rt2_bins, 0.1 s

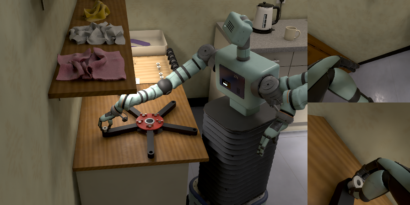R 715 -279 52, 6 -13 -99, 90 -41 11, 11, tips 13 27 104, 20 52 105, 6 48 106. L 360 470 311, 0 0 -100, -98 -18 0, 81, tips 13 10 103, 18 -89 104, 3 -90 105. Base. Camera 1225 1076 1123, -44 -72 -54, -86 52 0

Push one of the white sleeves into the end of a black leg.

0 128 128 128 128 128 128 255 129 129 128 128 128 128 128 128 128 128 128 128 128 128 128 0 128 128 128 128 128 128 128 128 128 128 128 128
